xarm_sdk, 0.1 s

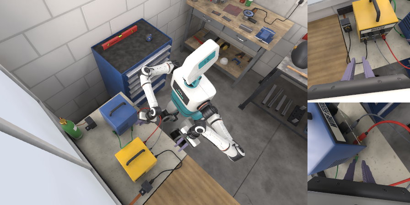R 515 15 91, 42 -24 -88, -78 41 -48, 23. L 378 337 210, 42 4 -91, 11 -99 0, 26. Base. Camera 695 472 1314, -27 -41 -87, -87 49 4
right.set_servo_cartesian([515.0, 14.7, 91.2, -151.3, -1.0, -118.1])
right.set_gripper_position(153)
left.set_servo_cartesian([378.1, 336.8, 209.9, 179.8, -24.9, 6.3])
left.set_gripper_position(174)
base.move(0.0, 0.0, 0.0)

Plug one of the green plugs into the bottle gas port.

right.set_servo_cartesian([532.0, 14.3, 77.3, -149.1, 0.9, -125.5])
left.set_servo_cartesian([378.2, 336.5, 209.7, 179.8, -25.0, 6.3])
